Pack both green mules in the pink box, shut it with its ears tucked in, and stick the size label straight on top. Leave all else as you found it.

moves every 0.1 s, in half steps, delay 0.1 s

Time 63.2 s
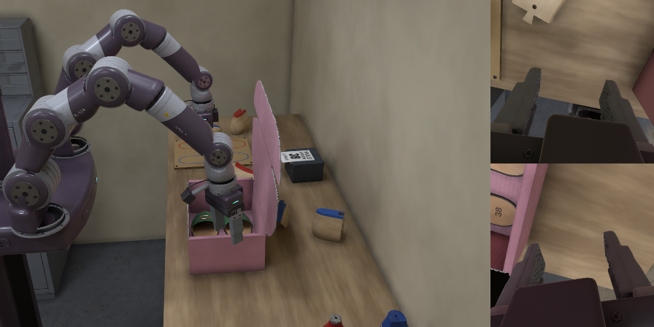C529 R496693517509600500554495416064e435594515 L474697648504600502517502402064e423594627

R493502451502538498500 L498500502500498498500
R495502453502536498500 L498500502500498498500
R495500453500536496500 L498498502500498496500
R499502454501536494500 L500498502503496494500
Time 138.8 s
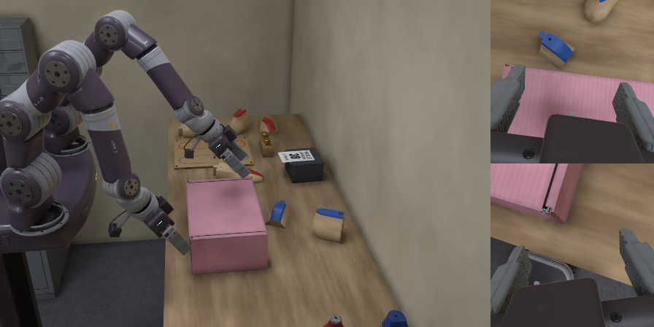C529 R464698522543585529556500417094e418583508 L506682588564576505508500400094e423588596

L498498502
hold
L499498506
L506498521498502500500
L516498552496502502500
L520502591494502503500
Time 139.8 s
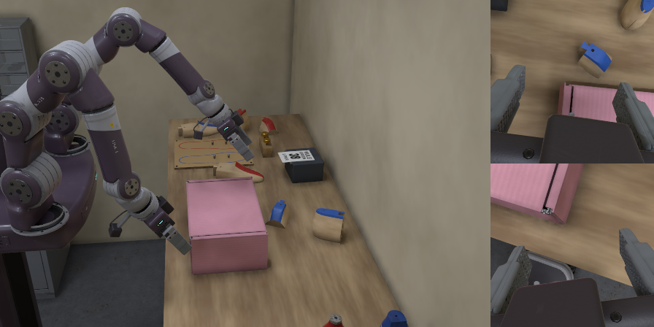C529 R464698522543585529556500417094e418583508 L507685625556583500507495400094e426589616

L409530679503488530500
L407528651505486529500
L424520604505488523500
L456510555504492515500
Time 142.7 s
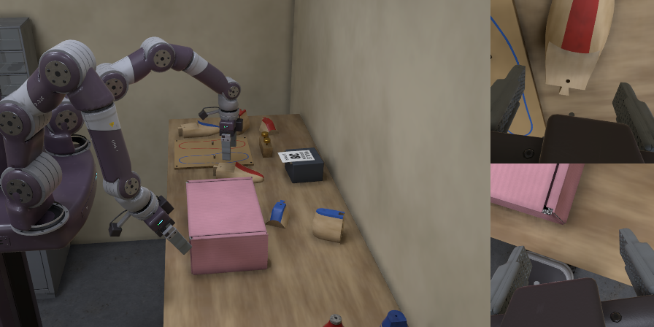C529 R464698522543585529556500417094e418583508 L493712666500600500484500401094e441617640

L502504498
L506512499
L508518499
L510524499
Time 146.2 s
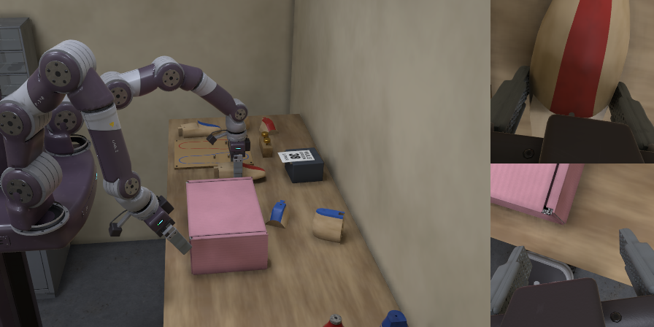C529 R464698522543585529556500417094e418583508 L499728659500600500519500402083e447630637

L505496476498470500500
L503498476500468500500
L502498478500468500500
L500498478500470500500
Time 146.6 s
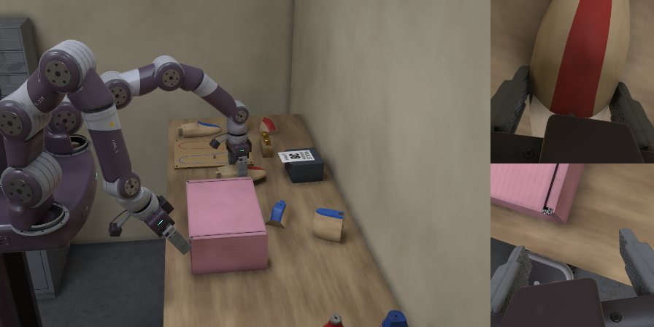C529 R464698522543585529556500417094e418583508 L500728655500600500539500408083e448630635

L500496478500470500500
L503496476500468500500
L505496476500468498500
L503498476500470498500
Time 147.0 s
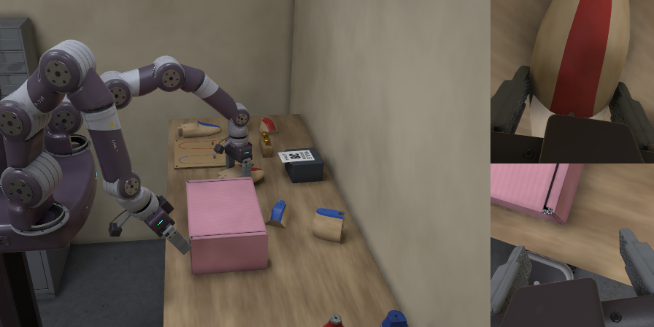C529 R464698522543585529556500417094e418583508 L501728650499600500562500421083e449629632

L502498478500468500500
L502498478500468500500
L502498480500470500500
L500500482500472500500
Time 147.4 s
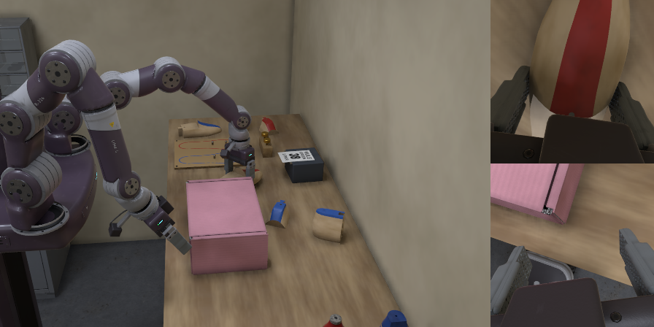C529 R464698522543585529556500417094e418583508 L502729645500600500578500438083e450629629

L500504486500478500500
L499510492500486498500
L498514496
L498510498
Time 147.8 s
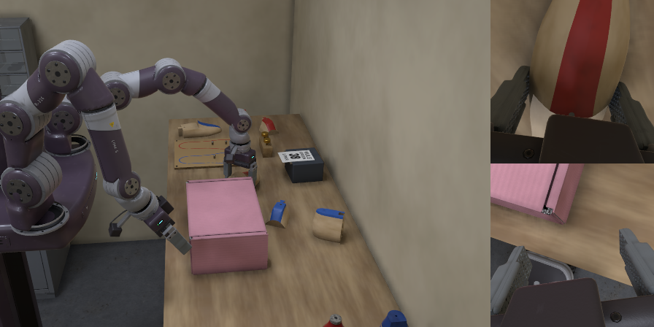C529 R464698522543585529556500417094e418583508 L502731643500600500586500450083e450630628

hold
hold
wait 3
L498498500
L498500500
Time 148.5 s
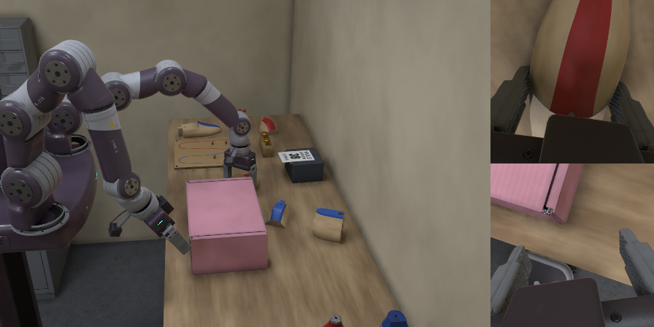C529 R464698522543585529556500417094e418583508 L502732643500600500586500449083e450631628

L498500500
hold
L498498498
hold
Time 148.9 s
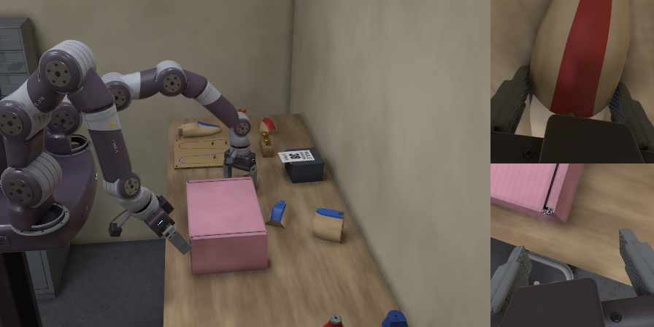C529 R464698522543585529556500417094e418583508 L502733643500600500586500449083e450631628

hold
hold
L498498500500500500514
hold
hold
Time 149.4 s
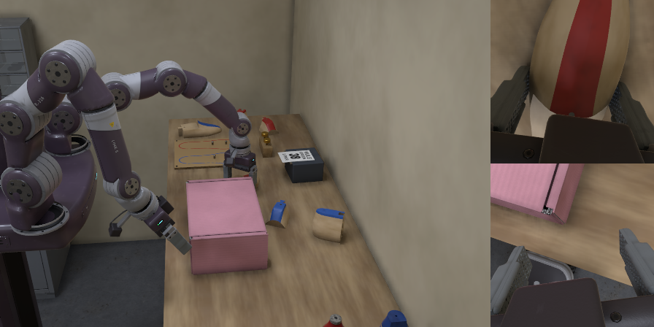C529 R464698522543585529556500417094e418583508 L502733643500600500586500449094e450631628

hold
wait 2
L498486500
L498474500
L498460500
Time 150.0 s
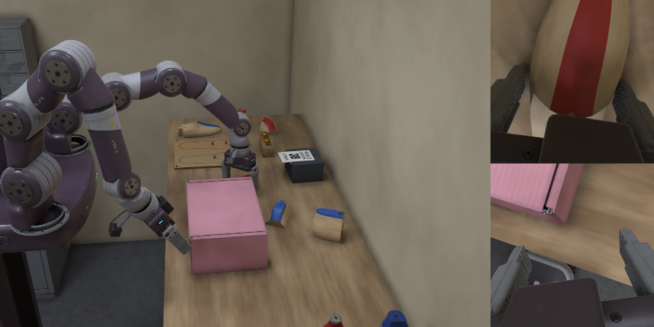C529 R464698522543585529556500417094e418583508 L502731643500600500586500449094e450630628

L498450500
L498442500500502500500
L498440502502506498500
L497440510506510497500
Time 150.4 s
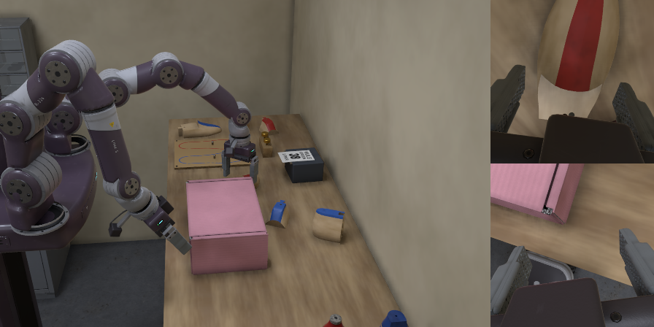C529 R464698522543585529556500417094e418583508 L502721643501600501586500448094e447621627

L496442516508512497500
L496444520509512495500
L496448522507512495500
L498458522506510497500
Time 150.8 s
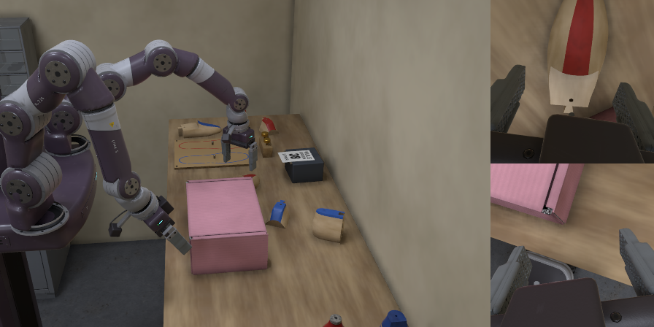C529 R464698522543585529556500417094e418583508 L502709646505600506581500441094e443612627

L498470518504508498500
L497482510
hold
L498498500
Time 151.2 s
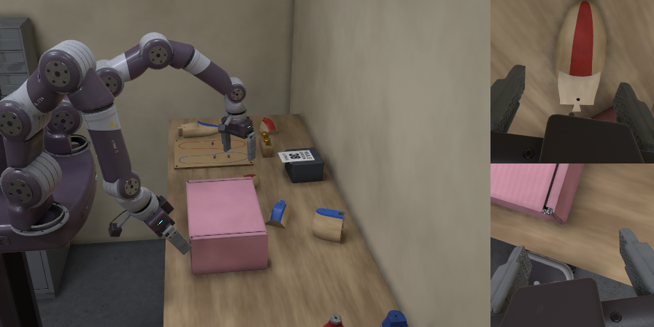C529 R464698522543585529556500417094e418583508 L502704649506599508578500437094e442610627

hold
hold
L502500502502504498500
L509506511505514492500
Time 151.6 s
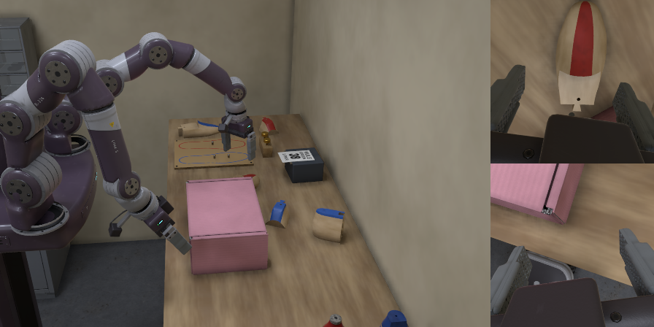C529 R464698522543585529556500417094e418583508 L502704649506599508578500437094e442610627

L520512520510530487500
L531518532516546484500
L540522541525560479500
L547520548533572476500
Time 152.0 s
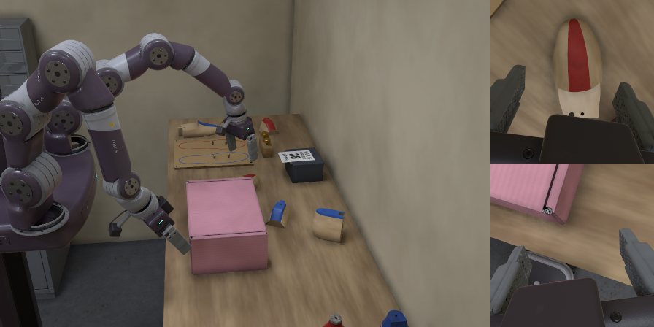C529 R464698522543585529556500417094e418583508 L507708654518597513559500419094e442613629

L551516548541582472500
L553512546550590471500
L552504540559594472500
L547498531567592473500
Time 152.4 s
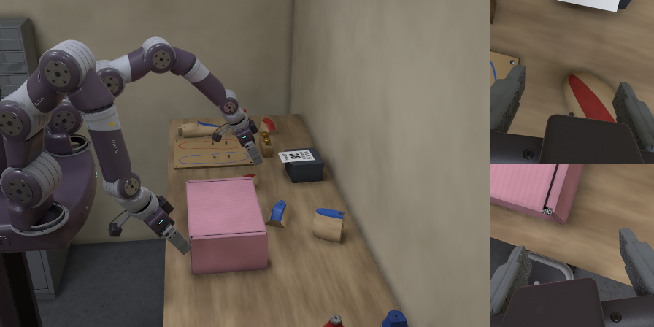C529 R464698522543585529556500417094e418583508 L518711664547586522505523403094e443616633

L540490521572588472500
L530480515574580472500
L522476504573570474500
L512476497569560476500
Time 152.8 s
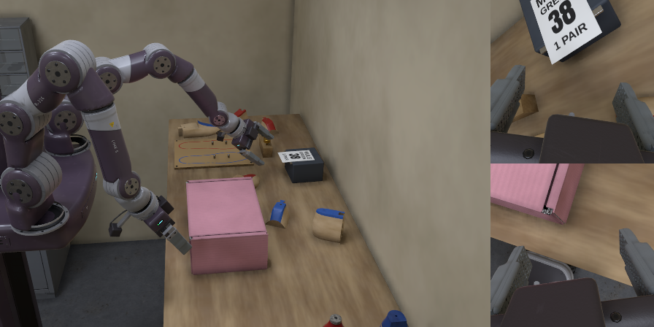C529 R464698522543585529556500417094e418583508 L526710668575562522461569439094e441622637

L505474491561548477500
L501476490549536479500
L499482492536526484500
L497488494523514491500
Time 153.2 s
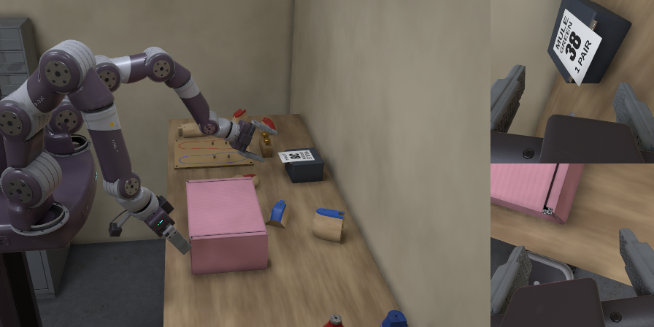C529 R464698522543585529556500417094e418583508 L528706667588543517460590481094e440624639

L496494496511506495500
hold
hold
L502502500500500500460
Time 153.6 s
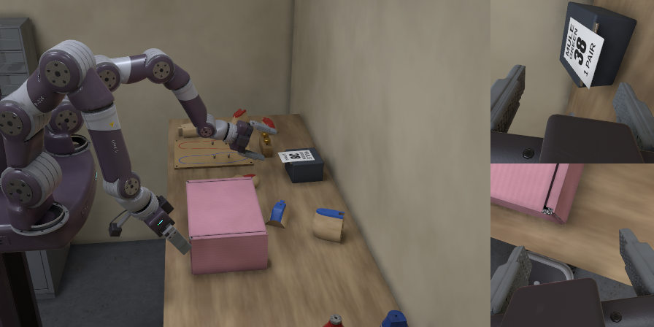C529 R464698522543585529556500417094e418583508 L527704666591537515463593494094e440626640

L504508500500500500460
L508514499500500500460
L510516499500500500468
L510522501
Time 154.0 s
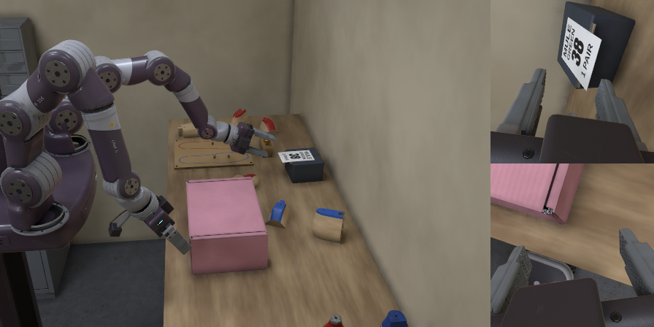C529 R464698522543585529556500417094e418583508 L529707666591538515463593494039e441629640

L512522501
L510524501
L510522499
L508516499
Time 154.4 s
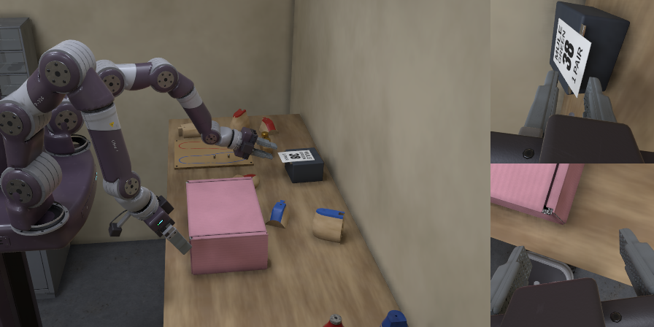C529 R464698522543585529556500417094e418583508 L532712667591538515463593494030e442634640

L506510501
hold
hold
hold
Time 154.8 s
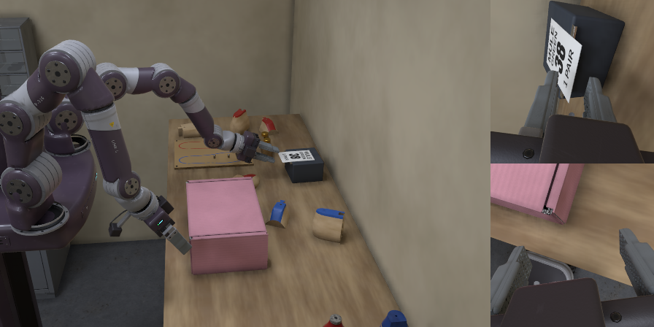C529 R464698522543585529556500417094e418583508 L533715667591538515463593494030e443637640

L500498500500500498500
L502500500500500496500
L506502501501500494500
L506502501501500492500
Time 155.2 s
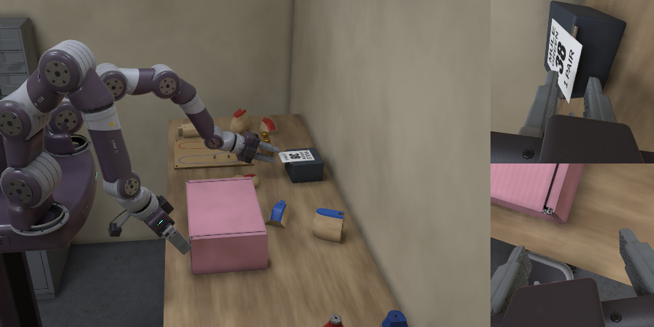C529 R464698522543585529556500417094e418583508 L534715667592536515464593494030e443638640

L508502501501500490500
L508502501503498490500
L508502501503498490500
L508502499501500490500
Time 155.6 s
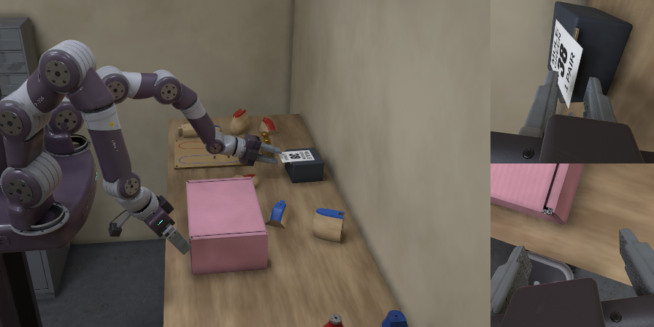C529 R464698522543585529556500417094e418583508 L536716667594529516471596495030e444644640

L508500501501500492500
L508500501501500494500
L508500501501500494500
L510500501
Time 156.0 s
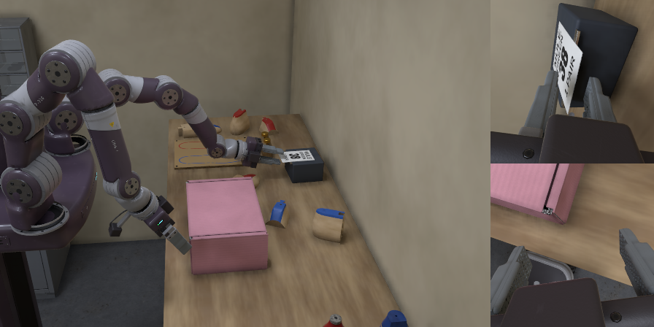C529 R464698522543585529556500417094e418583508 L538717668596524516476597496030e445648640

L510498501500500496500
L508498501502500496500
L508500501502500496500
L506500501500500496500
